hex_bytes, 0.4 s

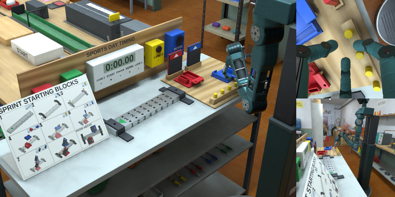R 433 1029 1875, 7 97 25, -30 26 -92, 31, tips 0 -24 153, 20 12 152, -20 12 153. Base. Camera 1132, 0 53 85, 100 0 0

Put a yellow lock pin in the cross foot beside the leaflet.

8BB79E8C1800800800C9E800800800800800800800800800800800800
